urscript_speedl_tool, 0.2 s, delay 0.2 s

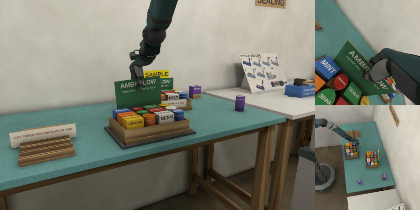R -76 159 912, 4 99 11, -55 -7 83, 0, tips 16 40 123, 21 54 125, 5 53 123. Base. Camera 322, 0 25 97, 100 0 0

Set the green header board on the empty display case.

speedl(in_tool([-0.001, 0.022, 0.003, 0.00, 0.00, 0.00]), a=5)
rq_move(255)
set_thumb([0.000, 0.000, 0.000])
set_index([0.000, 0.000, 0.000])
set_middle([0.000, 0.000, 0.000])
set_base([0.000, 0.000, 0.00])
